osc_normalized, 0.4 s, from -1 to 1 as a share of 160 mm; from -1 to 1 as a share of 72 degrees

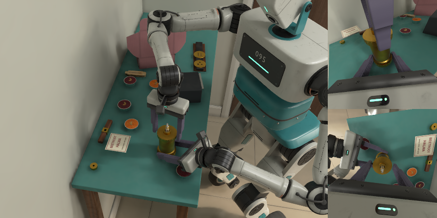R 468 -41 112, 0 0 -100, 59 -81 0, 80. L 467 -38 19, 32 -81 -50, -93 -36 0, 69. Base. Camera 859 625 1025, -34 -61 -72, -88 48 1

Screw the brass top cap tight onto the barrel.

[0.000, 0.000, 0.000, -0.001, 0.000, 0.639, -0.26, 0.000, 0.000, 0.000, 0.000, 0.000, 0.000, 0.07, 0.000, 0.000, 0.000]
